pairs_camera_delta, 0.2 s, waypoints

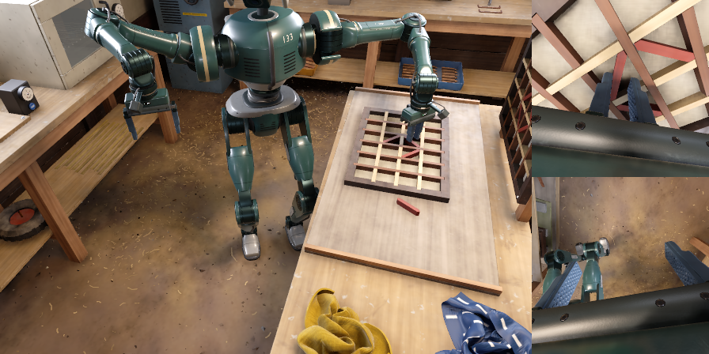R -313 -130 1138, 5 75 66, -98 17 -12, 110. L 520 -142 1407, 5 75 66, -89 33 -30, 22. Base. Camera 1715, -5 -74 -67

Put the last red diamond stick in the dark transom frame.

R: position x=+0 y=+0 z=+0 | L: position x=-9 y=+6 z=-30 rotation rx=+0.1 ry=-0.3 rz=-0.3 grip=+6 | base forward=+0 left=+0 turn_left=+0.0
